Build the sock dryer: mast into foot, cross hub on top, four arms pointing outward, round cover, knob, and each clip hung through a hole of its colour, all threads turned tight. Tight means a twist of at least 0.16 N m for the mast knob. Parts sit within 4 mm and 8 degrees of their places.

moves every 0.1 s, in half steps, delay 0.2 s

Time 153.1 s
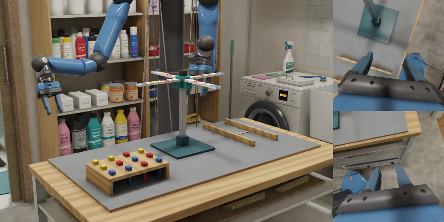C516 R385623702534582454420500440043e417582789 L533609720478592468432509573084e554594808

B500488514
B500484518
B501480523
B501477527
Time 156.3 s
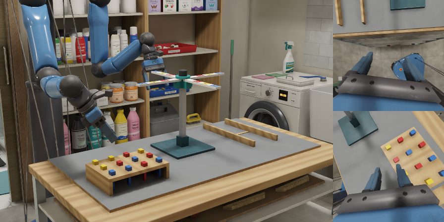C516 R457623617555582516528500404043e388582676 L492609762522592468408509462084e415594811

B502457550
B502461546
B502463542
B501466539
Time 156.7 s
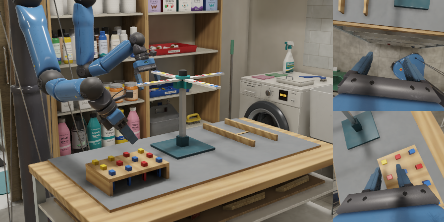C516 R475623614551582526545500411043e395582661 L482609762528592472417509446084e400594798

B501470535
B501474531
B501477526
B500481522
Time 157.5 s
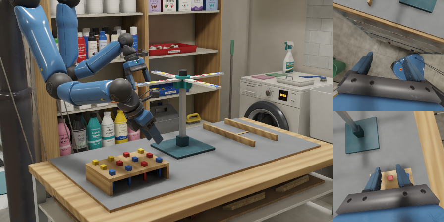C516 R494623614545582535561500421043e406582645 L473609761533592478428509431084e385594781

hold
hold
hold
hold
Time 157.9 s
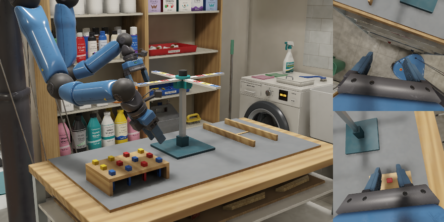C516 R496623615545582536563500422043e408582644 L472609761533592479430509430084e383594779

hold
R491506495501500499500
R481510491504502496500
R474516490505504491500
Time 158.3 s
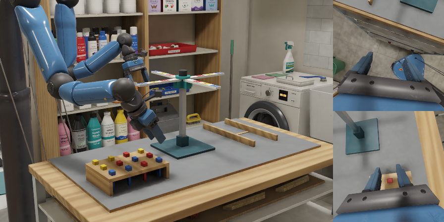C516 R496623615545582536563500422043e408582644 L472609762533592479430509430084e384594779

R472520489506504490500
R480520493507504493500
R490516496
R497508497
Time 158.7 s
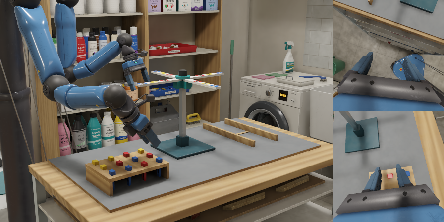C516 R491627613550578538561500421043e403585644 L472609761533592479430509430084e384594779

hold
hold
hold
hold
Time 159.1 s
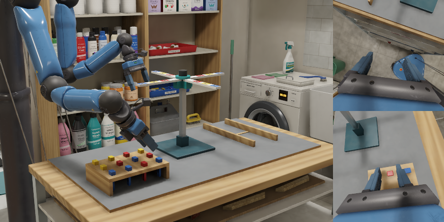C516 R490629612551577539560500420043e401585644 L472609761533592479430509430084e383594779

hold
R501512501
R503526500499498499500
R501530501
R500526500500500500467
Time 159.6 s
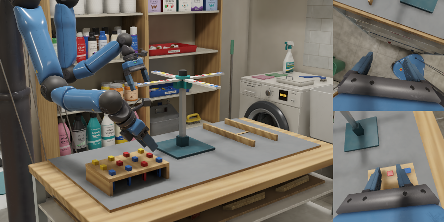C516 R490630612551577539560500420043e402585644 L472609761533592479430509430084e383594779

R500518500
R500508500
hold
hold
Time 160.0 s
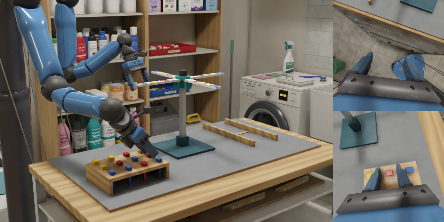C516 R490636612551577539561500420037e402585644 L472609761533592479430509430084e383594779

hold
hold
hold
R500486500
R500472500
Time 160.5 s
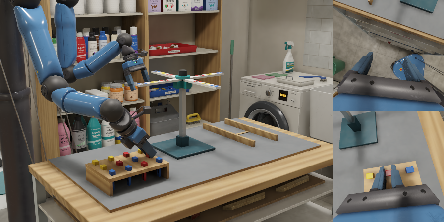C516 R490636612551577539561500420019e402585644 L472609761533592479430509430084e383594779

R500454500
R500440500
R500432500
R500432500
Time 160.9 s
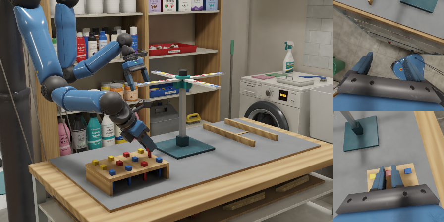C516 R490628612551577539560500420019e402585644 L472609761533592479430509430084e383594779

R503432503
R508430509
R523424526
R536418540501500499500
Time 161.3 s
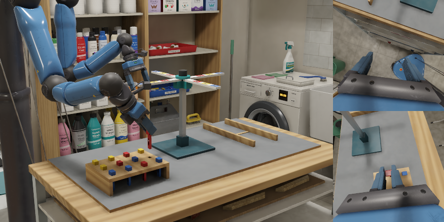C516 R490613613551577539560500420019e403584644 L472609761533592479430509430084e383594779

R547418550499502499500
R550420555
R549420557500502500500
R547422555500502500500
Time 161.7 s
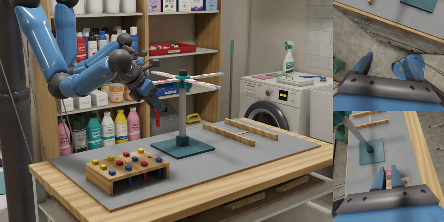C516 R499596622552577538560499420019e408582644 L472609761533592479430509430084e383594779

R549422554
R550420555499502501500
R550424558
R553428561
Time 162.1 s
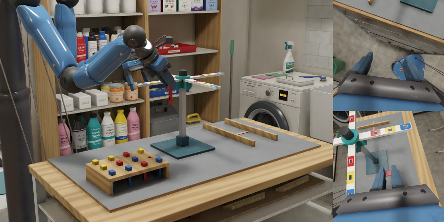C516 R508581632552577537559499419019e419577645 L472609761533592479430509430084e383594779

R558436565
R562446566
R561466564501500499500
R554486556504500498500
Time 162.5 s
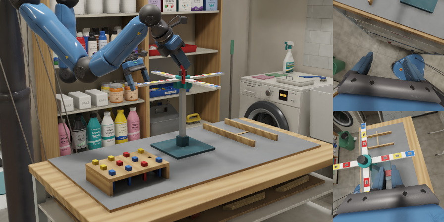C516 R522564647552578536558499419019e431568648 L472609761533592479430509430084e383594779

R538504539
R518516519
R506512505
R500504500
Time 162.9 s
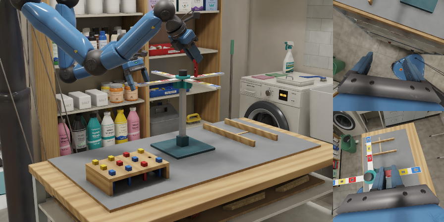C516 R532561658552577537558500419019e439563653 L472609762533592479430509430084e383594779

hold
hold
hold
hold
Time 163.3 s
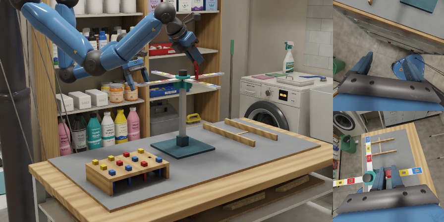C516 R533563658552577537558500419019e439563654 L472609761533592479430509430084e383594779

hold
hold
R501502499
R503506500
R503510500
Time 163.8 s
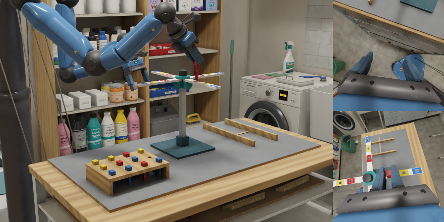C516 R533563658552577537558500419019e439563654 L472609761533592479430509430084e383594779

R500514500
R500514500
R500512500
hold
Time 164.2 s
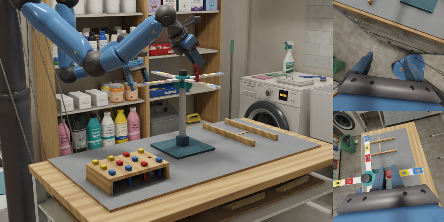C516 R533566658552577537558500419019e438564654 L472609761533592479430509430084e383594779

hold
hold
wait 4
R499508501
R499522501
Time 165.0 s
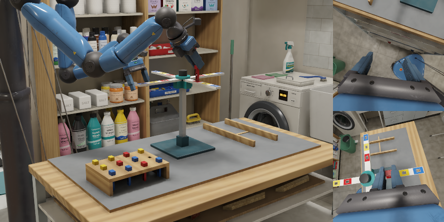C516 R533567658552577537558500419019e437564654 L472609761533592479430509430084e383594779

R500538500
R500546500
R499540499
R499528499500500500523
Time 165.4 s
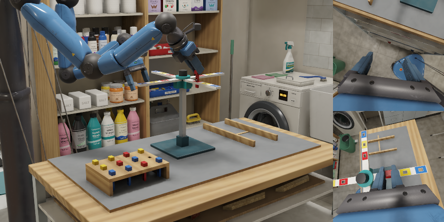C516 R533573658552577537558500419019e436566655 L472609761533592479430509430084e383594779

R500514500
hold
R499500501
hold
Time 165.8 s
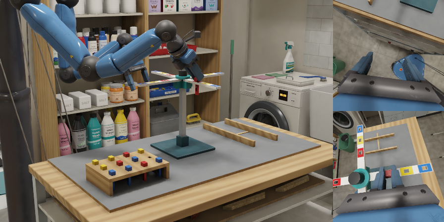C516 R533578658552577537558500419019e434569655 L472609761533592479430509430084e383594779

hold
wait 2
R500488500
R499478499
R488480492
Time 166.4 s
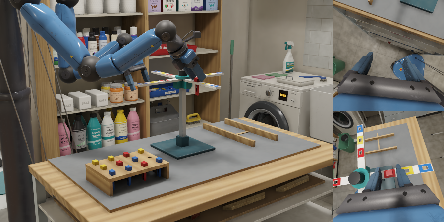C516 R533578658552577537558500419042e433569655 L472609761533592479430509430084e383594779

R478490483
R458506469503498500500
R442518454503496500500
R430532443503496500500
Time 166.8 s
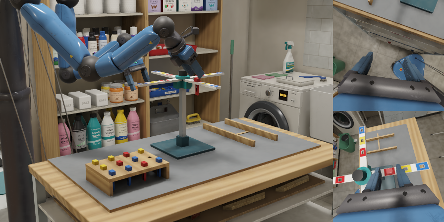C516 R531575657552577537558500419042e433569654 L472609762533592479430509430084e383594779

R427540441503496500500
R427546443503496500500
R431552445503498500500
R433558446503500500500
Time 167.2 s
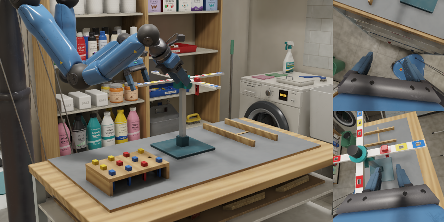C516 R518580647551576540560501420042e423576650 L472609761533592479430509430084e384594779

R435560450501500499500
R435562453501498496500
R435564453501500496500
R433564454
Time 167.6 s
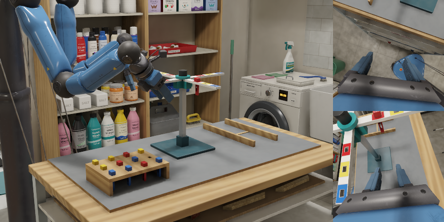C516 R501593633552574542561502421042e410583648 L472609761533592479430509430084e384594779

R434564457500502497500
R433564462501500496500
R431564463500500497500
R438562467500502497500
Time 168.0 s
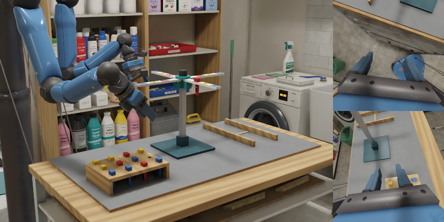C516 R487608623554572542561501421042e398588649 L472609761533592479430509430084e384594779

R450556475
R463550481
R477542487500500500500
R487532494
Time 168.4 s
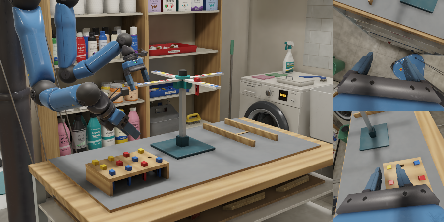C516 R473621616556571543560500420042e389591652 L472609761533592479430509430084e384594779

R494520498
hold
hold
hold
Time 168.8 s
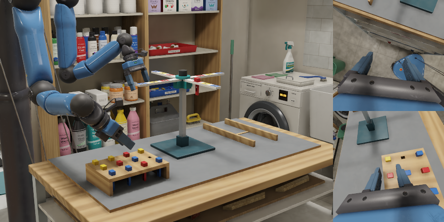C516 R470628614557571543560500420042e388591652 L472609761533592479430509430084e383594779

hold
hold
R500512500
R500526500
R500530500
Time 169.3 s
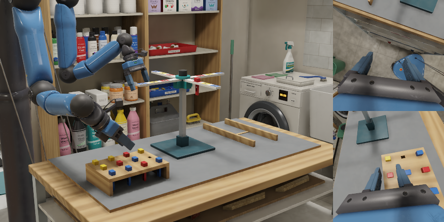C516 R470629614556571543560500420042e388591652 L472609761533592479430509430084e383594779

R499526501500500500467
R500516500
R500508500
R500502500
